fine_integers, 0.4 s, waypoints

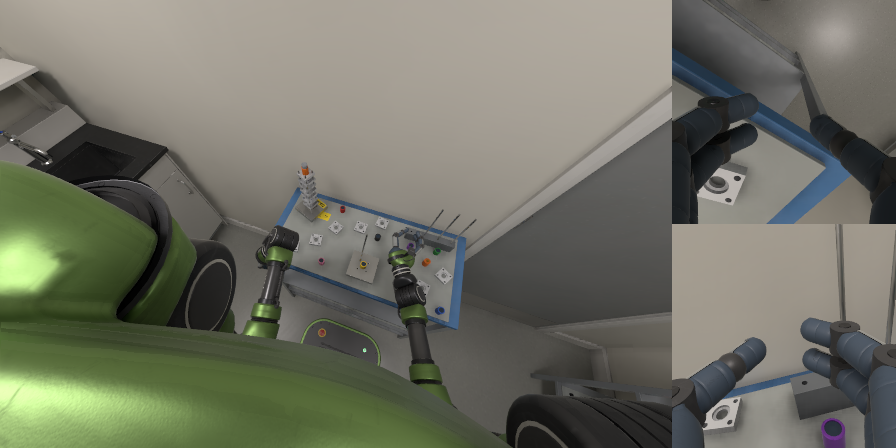R 546 -109 164, 99 -13 -5, -14 -99 -10, 24, tips 0 -21 146, 12 20 147, -12 20 146. L 283 339 59, 0 0 -100, -50 87 0, 35, tips 0 27 145, 12 -25 147, -12 -25 147. Base. Camera 93 23 910, 46 17 -87, 34 -94 0
54567,-10935,16411,22483,-2639,21427,2367,0,-2100,14552,1152,1972,14668,-1151,1984,14615,28287,33938,5861,-8074,30358,-36,3488,0,2654,14520,1151,-2543,14652,-1151,-2544,14653,0,0,0

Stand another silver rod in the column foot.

57616,-17309,9999,21359,-1849,21231,2418,0,-2077,14571,1152,1982,14663,-1151,1974,14620,28342,33944,5834,-8078,30370,-32,3545,0,2661,14482,1151,-2542,14719,-1151,-2542,14719,1,-2,-2
